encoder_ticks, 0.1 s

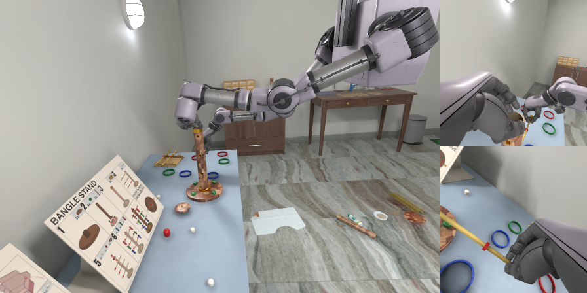R joints 33 4 56 8 -52 -5, 662 -301 879, 0 2 -100, 100 3 0, 3, tips 15 38 124, 21 55 125, 5 56 125, -12 43 55, -28 40 51. L joints 58 -14 40 53 -78 -25, 653 -83 1095, -36 -60 -72, -70 68 -21, 22, tips 16 -29 124, 22 -66 125, 5 -66 125, -11 -40 66, -27 -38 60. Torso joints 564. Base. Camera 504 920 1380, 6 -93 -36, -100 -3 -7
2420,2094,2685,2135,1458,1994,3,15,38,124,21,55,125,5,56,125,-12,43,55,-28,40,51,2711,1892,2505,2652,1165,1761,22,16,-29,124,22,-66,125,5,-66,125,-11,-40,66,-27,-38,60,564,0,0,2048

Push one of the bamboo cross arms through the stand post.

2412,2095,2698,2136,1452,1995,0,18,52,119,20,46,122,5,50,122,-12,42,56,-28,41,51,2698,1890,2512,2644,1167,1764,26,12,-25,124,22,-66,125,5,-66,126,-11,-40,66,-27,-38,59,563,0,0,2048
